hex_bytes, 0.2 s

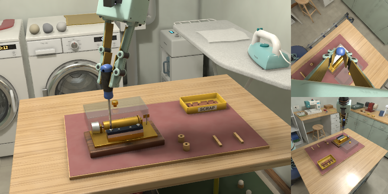R -116 410 1053, -23 94 -25, -80 -3 61, 31. Camera 652, -1 41 91, 100 3 0

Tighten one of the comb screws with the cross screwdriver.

8017D88026B07EBBA3FFE
